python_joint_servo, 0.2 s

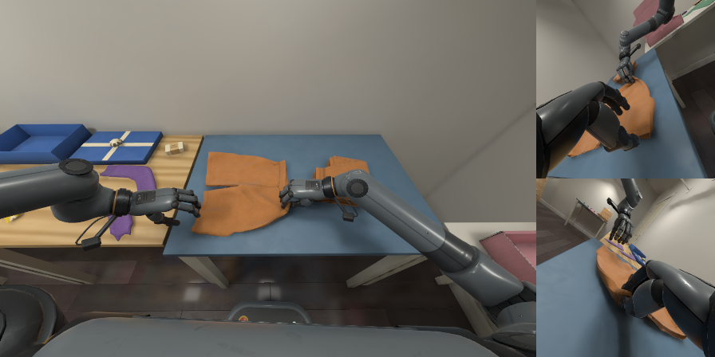R joints 13 53 -29 125 92 -50 -45, 441 -51 804, 5 41 -91, 12 90 41, 0, tips 17 44 121, 24 56 125, 6 54 124, -13 48 121. L joints 71 120 -95 136 163 -34 -92, 363 246 851, 13 -31 -94, -36 87 -34, 50, tips 17 -14 124, 27 -80 125, 6 -80 125, -16 -80 121. Torso joints 561. Base. Head 2 50. Camera 127 3 1312, 64 2 -77, 3 -100 0
right.servo_j([0.231, 0.928, -0.509, 2.186, 1.613, -0.878, -0.777])
right.gripper.move(0.000)
right.move_thumb(0.017, 0.044, 0.121)
right.move_index(0.024, 0.056, 0.125)
right.move_middle(0.006, 0.054, 0.124)
right.move_ring(-0.013, 0.048, 0.121)
left.servo_j([1.239, 2.100, -1.658, 2.375, 2.846, -0.586, -1.607])
left.gripper.move(0.050)
left.move_thumb(0.017, -0.014, 0.124)
left.move_index(0.027, -0.080, 0.125)
left.move_middle(0.006, -0.080, 0.125)
left.move_ring(-0.016, -0.080, 0.121)
torso.move(0.561)
base.move(0.000, 0.000, 0.000)
head.move(0.034, 0.872)

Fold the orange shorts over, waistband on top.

right.servo_j([0.215, 0.903, -0.536, 2.144, 1.602, -0.866, -0.829])
right.move_thumb(0.021, 0.069, 0.108)
right.move_index(0.022, 0.037, 0.116)
right.move_middle(0.006, 0.044, 0.119)
right.move_ring(-0.013, 0.049, 0.121)
left.servo_j([1.301, 2.045, -1.784, 2.340, 2.851, -0.553, -1.671])
left.move_thumb(0.017, -0.013, 0.124)
left.move_index(0.026, -0.080, 0.125)
left.move_middle(0.006, -0.079, 0.125)
left.move_ring(-0.015, -0.079, 0.121)
torso.move(0.583)
